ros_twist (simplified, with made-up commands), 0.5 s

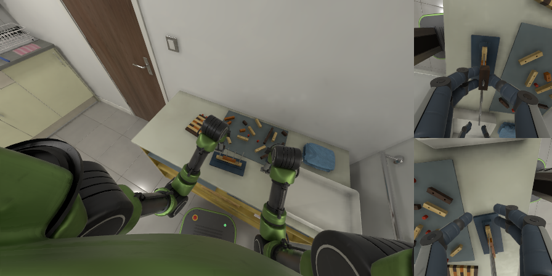R 418 -219 155, 0 0 -100, -97 26 0, 34, tips 0 -26 146, 12 25 147, -12 25 147. L 459 15 185, -3 -10 -99, 99 -16 -2, 11, tips 0 16 146, 12 -13 146, -12 -13 147. Base. Camera 102 13 800, 53 12 -84, 21 -98 0

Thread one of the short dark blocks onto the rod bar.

right_twist: {linear: {x: 0.000, y: 0.001, z: 0.000}, angular: {x: 0.00, y: 0.00, z: 0.00}}
right_gripper: {position: 0.034}
right_thumb: {thumb_x: 0.000, thumb_y: 0.000, thumb_z: 0.000}
right_index: {index_x: 0.000, index_y: 0.000, index_z: 0.000}
right_middle: {middle_x: 0.000, middle_y: 0.000, middle_z: 0.000}
left_twist: {linear: {x: -0.001, y: 0.007, z: -0.118}, angular: {x: -0.77, y: 0.13, z: 0.02}}
left_gripper: {position: 0.000}
left_thumb: {thumb_x: 0.000, thumb_y: 0.000, thumb_z: 0.000}
left_index: {index_x: 0.000, index_y: 0.000, index_z: 0.000}
left_middle: {middle_x: 0.000, middle_y: 0.000, middle_z: 0.000}
cmd_vel: {linear: {x: 0.000, y: 0.000}, angular: {z: 0.000}}
